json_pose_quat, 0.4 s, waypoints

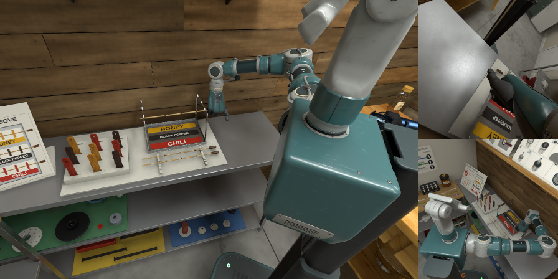R 408 -478 129, 31 -25 -92, -57 73 -39, 0, tips 54 100 78, 23 47 57, 5 47 59, -12 45 57, -29 45 55. Base. Camera 146 370 760, 23 -71 -67, -93 -37 7
{"arm": {"position": [0.408, -0.478, 0.129], "rotation": [0.106, -0.328, 0.923, -0.173], "gripper": 0.000, "thumb": [0.054, 0.100, 0.078], "index": [0.023, 0.047, 0.057], "middle": [0.005, 0.047, 0.059], "ring": [-0.012, 0.045, 0.057], "little": [-0.029, 0.045, 0.055]}, "base": [0.000, 0.000, 0.000]}

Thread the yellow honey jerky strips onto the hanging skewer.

{"arm": {"position": [0.408, -0.478, 0.131], "thumb": [0.054, 0.101, 0.078], "index": [0.023, 0.049, 0.055], "middle": [0.005, 0.048, 0.055], "ring": [-0.012, 0.046, 0.054]}}
